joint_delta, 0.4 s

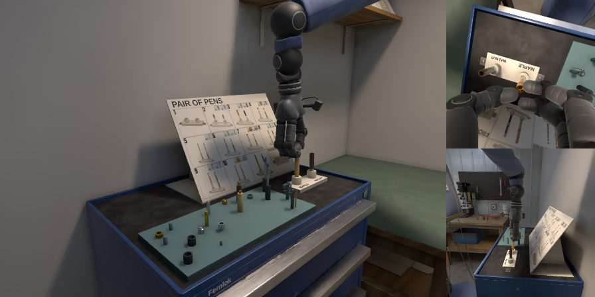R joints 116 47 -127 118 -75 7 63, 649 -341 101, -6 -12 -99, -5 99 -11, 3, tips 0 -15 159, 15 13 160, -15 7 158. Torso joints 819. Base. Camera 304 400 312, 62 -75 -23, -77 -63 -2

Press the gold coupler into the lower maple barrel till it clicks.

R514577501571562393503497t500504498i500492496m500501500 B500500501
